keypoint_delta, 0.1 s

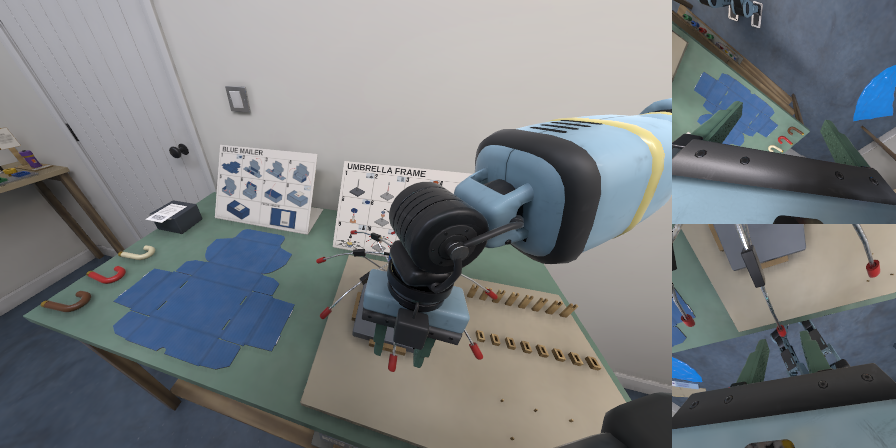R 90 336 155, -2 99 -10, 96 -1 -29, 44. L -513 66 79, 0 100 0, -98 0 -21, 110. Base. Head -12 36. Camera 1358, 0 59 81, 100 0 0

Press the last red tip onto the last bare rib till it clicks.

R522465529480501520523500489 L500500500 B500500500
